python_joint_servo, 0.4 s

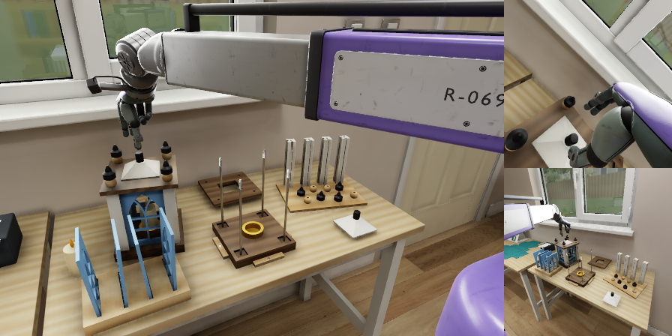R joints -32 89 226 -18 -53 29, 768 407 281, 5 1 -100, 99 15 5, 63, tips 15 9 122, 23 87 123, 6 87 123, -9 31 78, -18 32 70. Torso joints 708. Base. Camera 20 427 550, 82 -35 -44, -38 -92 1
arm.servo_j([-0.555, 1.556, 0.226, -0.318, -0.928, 0.510])
arm.gripper.move(0.063)
arm.move_thumb(0.015, 0.009, 0.122)
arm.move_index(0.023, 0.087, 0.123)
arm.move_middle(0.006, 0.087, 0.123)
arm.move_ring(-0.009, 0.031, 0.078)
arm.move_little(-0.018, 0.032, 0.070)
torso.move(0.708)
base.move(0.000, 0.000, 0.000)

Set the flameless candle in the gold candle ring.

arm.servo_j([-0.651, 1.533, 0.269, -0.267, -0.897, 0.434])
arm.move_thumb(0.015, 0.008, 0.122)
arm.move_index(0.023, 0.086, 0.123)
arm.move_ring(-0.009, 0.031, 0.077)
arm.move_little(-0.018, 0.033, 0.070)
